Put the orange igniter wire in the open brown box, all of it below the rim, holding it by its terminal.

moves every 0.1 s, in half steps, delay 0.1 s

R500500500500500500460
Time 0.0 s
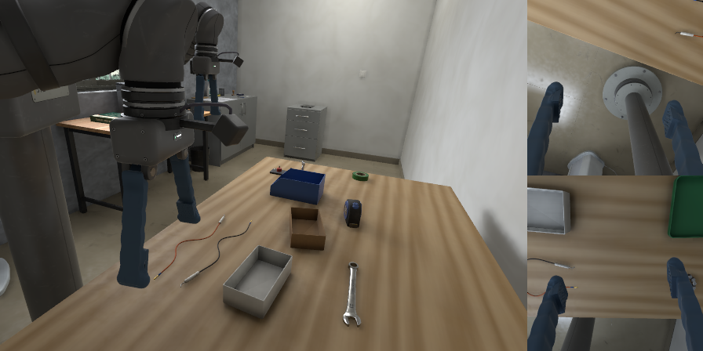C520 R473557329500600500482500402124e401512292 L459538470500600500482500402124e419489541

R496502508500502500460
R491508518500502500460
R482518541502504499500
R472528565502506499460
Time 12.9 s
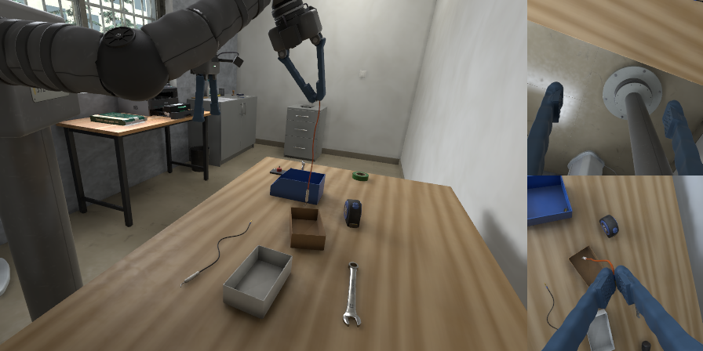C520 R533515417544589509583464457001e454502360 L460538470500600500482500402124e419489541

R491566433491480497500
R485578419489476497500
R482582411489476497500
R485578412489476497500
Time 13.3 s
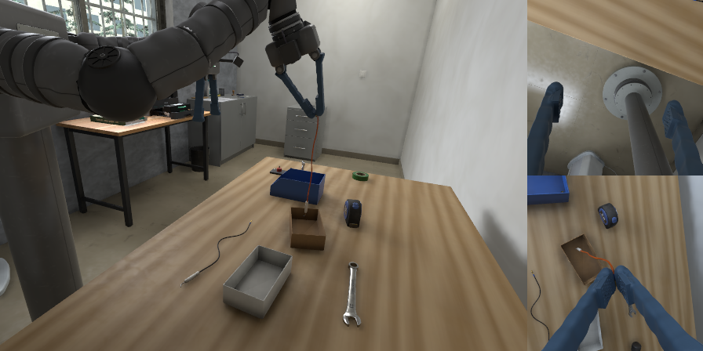C520 R531526405545589509586459469001e450513347 L460538470500600500482500402124e419489542

R495572424489476497500
R507566435487476498500
R523564447487476498500
R539562456489478497500
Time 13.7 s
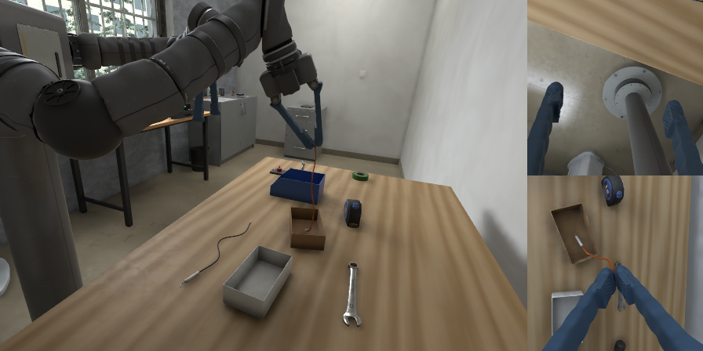C520 R531539392545589510589456485001e444521338 L459538470500600500482500402124e419489542

R551558475488478495500
R558550498488478495500
R555532535487476493500
R549516568488476495500
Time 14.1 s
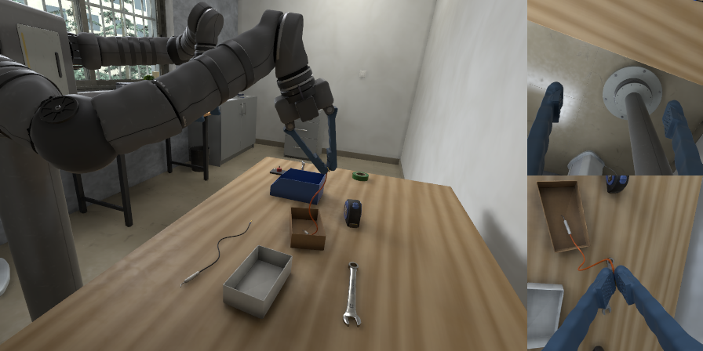C520 R538548388545589510589455499001e444523341 L460538470500600500482500402124e419489541

R547508594488478495500
R548512606488480495500
R554528605488478495500
R556546598486476494500
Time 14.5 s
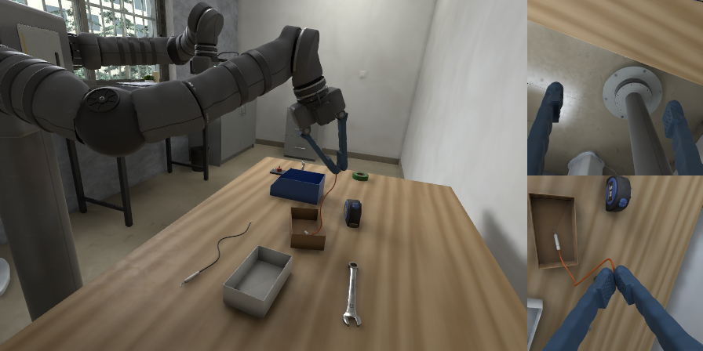C520 R547551402545589510588454514001e450521355 L460538470500600500482500402124e419489541

R540558592486472494500
R515562588484468495500
R479560584483468499500
R451556583481468506500
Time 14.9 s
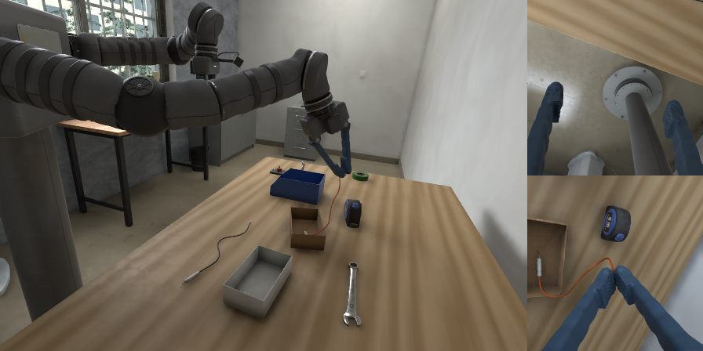C520 R554560418545589510583455533001e453518372 L460538470500600500482500402124e419489541

R433550580482466510500
R426546572481464514500
R425546553484466516500
R427546529484466516500
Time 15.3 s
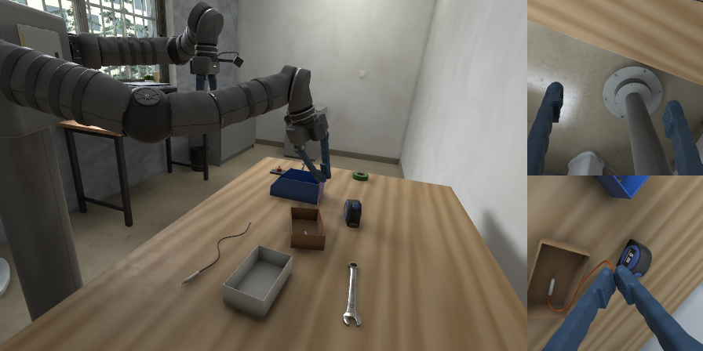C520 R542570433538592508575464556001e451524379 L460538470500600500482500402124e419489541

R430544491486468515500
R434542452486466517500
R446542416486466517500
R463542396486464517500
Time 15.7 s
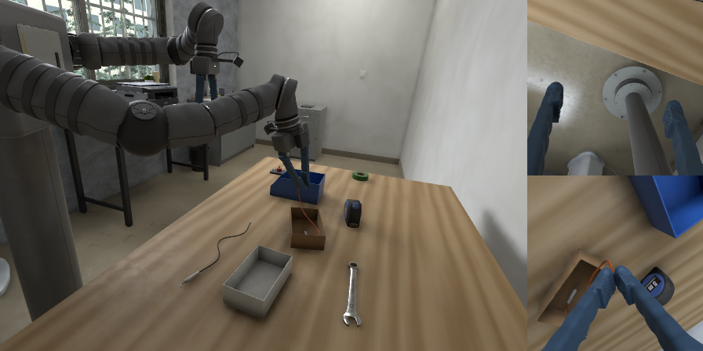C520 R531577432530595506565475571001e449529375 L460538470500600500482500402124e419489542

R488544389488464516500
R510546392488464516500
R532550410491464511500
R546554433491464505500
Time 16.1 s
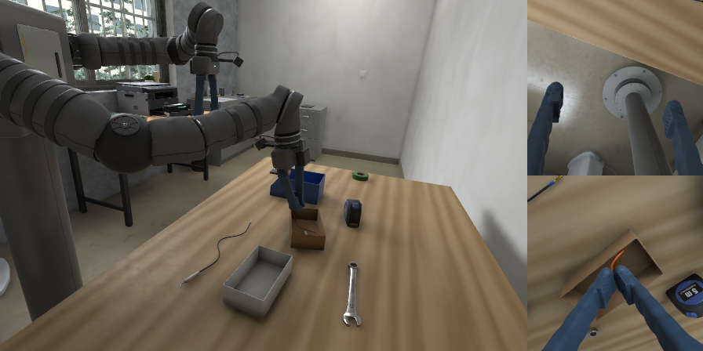C520 R528585414520598504550486586001e447532364 L459538470500600500482500402124e419489542

R546554458491464499500
R537548478492466496500
R524530490
R514514498497488497500
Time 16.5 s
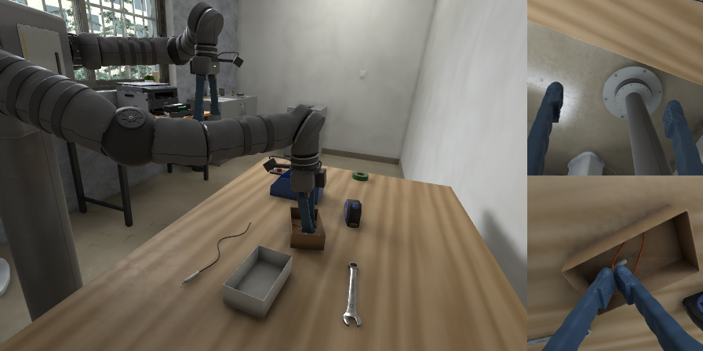C520 R535594405516599503531492595001e449530368 L460538470500600500482500402124e419489541

R504504501499496498500
hold
R500500500
hold
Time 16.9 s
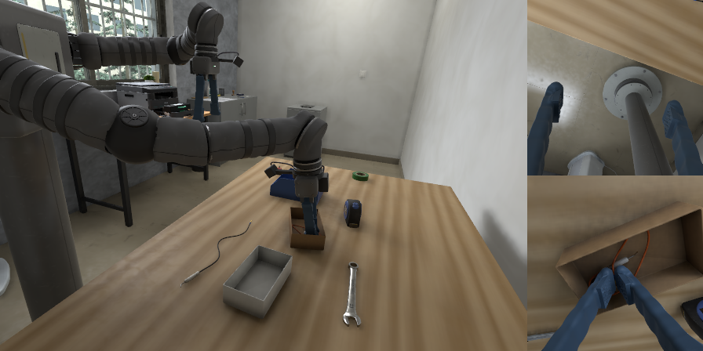C520 R536596405517598503525492596001e449530369 L460538470500600500482500402124e419489541

hold
R500500500
R500500500500500500510
R500500500500500500507
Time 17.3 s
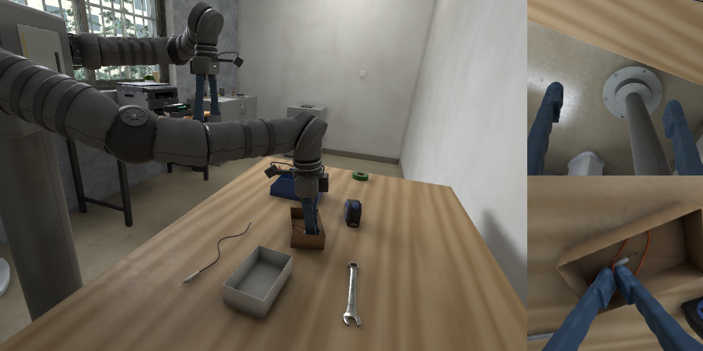C520 R537596405517598503525492596001e449530369 L460538470500600500482500402124e419489541

hold
hold
hold
R500492500
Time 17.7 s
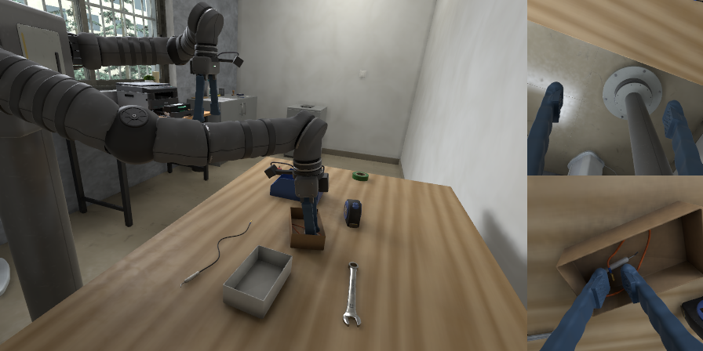C520 R537596405517598503525492596013e449530369 L460538470500600500482500402124e419489541

R498478501
R496452499
R493428498500500500540
R493404498500500500540
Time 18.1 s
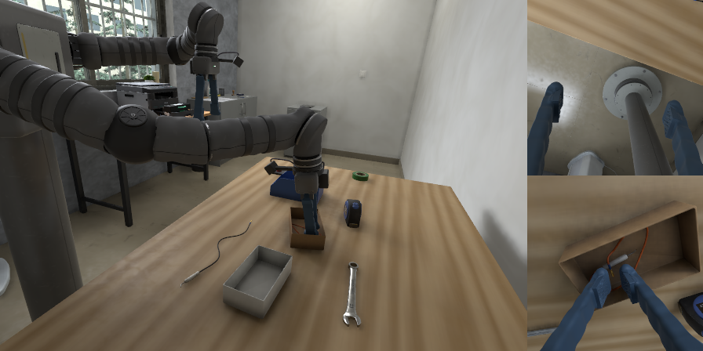C520 R536592405517598503525492596013e449529368 L460538470500600500482500402124e419489541

R491388499501500502540
R491386499501500502540
R491396499501500502540
R493420498499500503540
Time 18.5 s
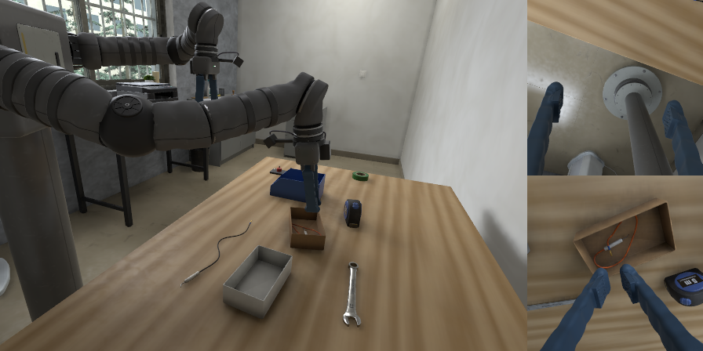C520 R535574404518598504525492596022e450524364 L460538470500600500482500402124e419489542

R496444499499500503522
R497468499
R498486501500500500500
hold
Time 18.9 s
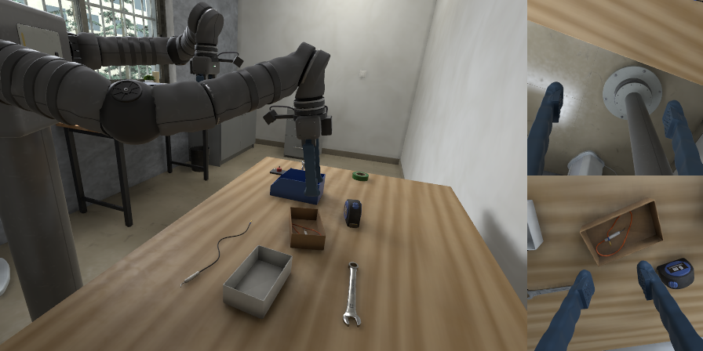C520 R534563404517598503525492596064e452519363 L460538470500600500482500402124e419489541

hold
hold
hold
hold
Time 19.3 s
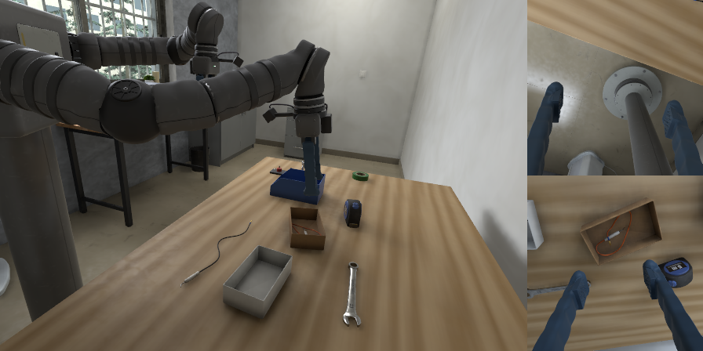C520 R534562404517598504526492596069e452519363 L460538470500600500482500402124e419489541

hold
hold
hold
hold
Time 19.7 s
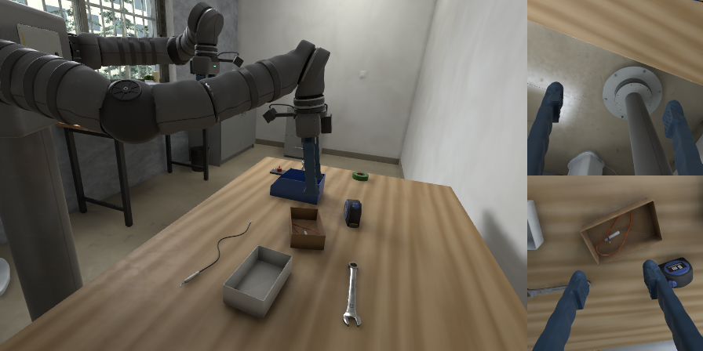C520 R534562404517598504526492596069e452519363 L460538470500600500482500402124e419489541

hold
hold
hold
hold
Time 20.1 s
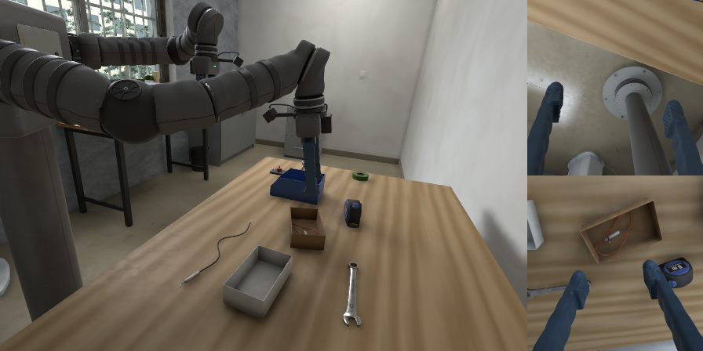C520 R534562404517598504526492596069e452519363 L460538470500600500482500402124e419489541

done
